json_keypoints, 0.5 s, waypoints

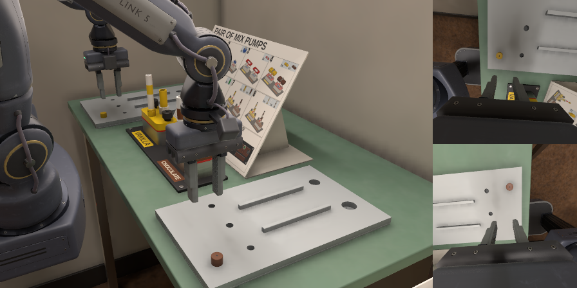R 333 -356 86, 0 1 -100, -100 0 0, 34. L 333 246 84, 0 0 -100, 100 0 0, 34. Base. Camera 83 -877 439, 42 80 -42, 88 -47 -1
{"right": {"points": [333.0, -357.4, 205.9, 359.7, -356.0, 85.8, 305.4, -356.1, 86.0]}, "left": {"points": [333.0, 245.9, 203.9, 359.9, 245.5, 83.9, 305.6, 245.6, 84.0]}, "base": [0.0, 0.0, 0.000]}

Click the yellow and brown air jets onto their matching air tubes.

{"right": {"points": [313.4, -431.2, 163.0, 340.1, -430.3, 42.9, 285.7, -430.3, 43.1]}, "left": {"points": [314.7, 286.1, 160.5, 341.7, 286.1, 40.5, 287.4, 286.2, 40.5]}, "base": [-0.1, -0.1, 0.000]}
